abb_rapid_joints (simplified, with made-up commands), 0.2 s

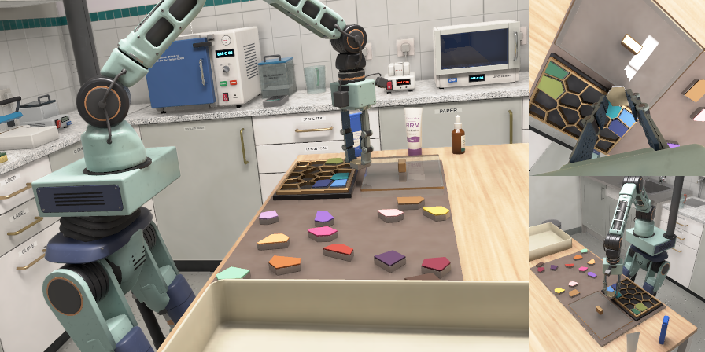R joints -26 43 7 84 -6 53 -16, 523 290 91, 1 0 -100, 78 -63 0, 41. Torso joints 417. Base. Camera 683 -1064 447, -28 92 -27, 96 25 -12
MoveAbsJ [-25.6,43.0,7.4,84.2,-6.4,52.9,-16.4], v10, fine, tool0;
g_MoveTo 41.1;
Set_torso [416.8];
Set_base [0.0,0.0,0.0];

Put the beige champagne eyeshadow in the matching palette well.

MoveAbsJ [-27.8,44.5,12.2,82.7,-10.6,53.6,-28.4], v300, fine, tool0;
g_MoveTo 38.4;
